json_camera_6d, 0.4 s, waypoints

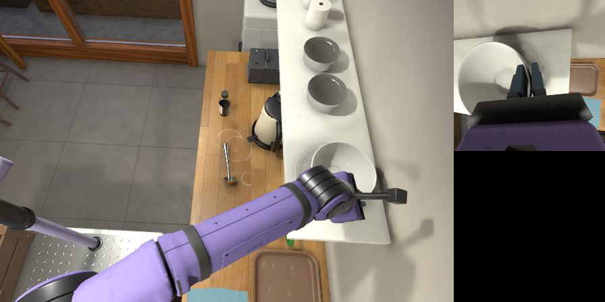R 284 110 620, 65 20 74, 10 93 -34, 11. Camera 1116, 2 -44 -90
{"arm": {"position": [0.284, 0.110, 0.620], "rotation": [0.754, -0.297, -0.586, 0.103, 0.934, -0.341], "gripper": 0.011}}

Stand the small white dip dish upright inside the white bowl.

{"arm": {"position": [0.283, 0.109, 0.619], "rotation": [0.754, -0.296, -0.586, 0.103, 0.935, -0.340], "gripper": 0.034}}
